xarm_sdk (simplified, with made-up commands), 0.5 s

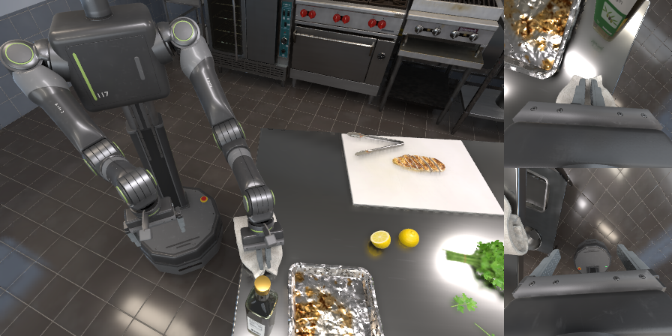R 602 9 146, 0 0 -100, 0 -100 0, 110. L 743 260 54, 40 -7 -91, -17 -98 0, 9. Camera 1060 114 834, -64 23 -73, 35 94 -1
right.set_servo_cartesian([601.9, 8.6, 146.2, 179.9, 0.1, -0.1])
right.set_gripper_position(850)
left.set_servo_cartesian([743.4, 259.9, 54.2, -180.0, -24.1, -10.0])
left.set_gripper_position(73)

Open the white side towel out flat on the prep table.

right.set_servo_cartesian([600.4, 7.8, 146.7, 179.9, 0.1, 0.0])
left.set_servo_cartesian([691.0, 308.3, 138.5, -180.3, -30.8, -14.7])
left.set_gripper_position(42)
